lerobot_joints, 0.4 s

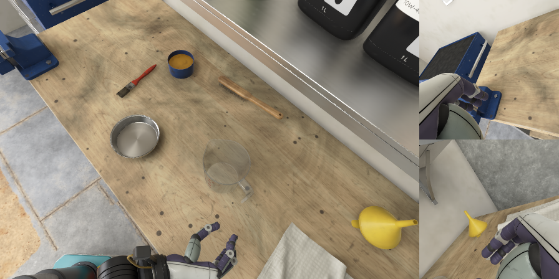R joints -23 9 62 139 -6 -64 109, 201 -636 1045, 77 -53 -34, -56 -83 0, 29, tips 15 25 122, 21 69 123, 4 70 123, -12 70 120, -28 72 108. L joints 95 16 -68 105 59 -107 77, 504 -44 1179, 0 0 -100, -100 0 0, 93, tips 15 10 122, 21 -103 119, 4 -105 123, -13 -106 119, -28 -102 98. Torso joints 432. Camera 167 -588 1587, 44 -1 -90, 4 -100 3
{"right_j1.pos": -22.8, "right_j2.pos": 8.8, "right_j3.pos": 62.0, "right_j4.pos": 138.9, "right_j5.pos": -5.9, "right_j6.pos": -64.5, "right_j7.pos": 109.3, "right_grip.pos": 31, "right_thumb_x.pos": 14.8, "right_thumb_y.pos": 25.3, "right_thumb_z.pos": 121.7, "right_index_x.pos": 21.2, "right_index_y.pos": 69.1, "right_index_z.pos": 122.7, "right_middle_x.pos": 3.9, "right_middle_y.pos": 69.8, "right_middle_z.pos": 122.7, "right_ring_x.pos": -12.4, "right_ring_y.pos": 70.3, "right_ring_z.pos": 119.7, "right_little_x.pos": -27.9, "right_little_y.pos": 72.2, "right_little_z.pos": 107.9, "left_j1.pos": 95.0, "left_j2.pos": 16.3, "left_j3.pos": -68.3, "left_j4.pos": 104.7, "left_j5.pos": 59.4, "left_j6.pos": -106.8, "left_j7.pos": 77.4, "left_grip.pos": 100, "left_thumb_x.pos": 15.0, "left_thumb_y.pos": 9.7, "left_thumb_z.pos": 122.0, "left_index_x.pos": 21.2, "left_index_y.pos": -103.4, "left_index_z.pos": 119.0, "left_middle_x.pos": 4.0, "left_middle_y.pos": -105.0, "left_middle_z.pos": 122.9, "left_ring_x.pos": -12.5, "left_ring_y.pos": -105.6, "left_ring_z.pos": 119.4, "left_little_x.pos": -28.4, "left_little_y.pos": -101.5, "left_little_z.pos": 98.4, "t1.pos": 431.6}

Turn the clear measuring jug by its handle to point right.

{"done": true}
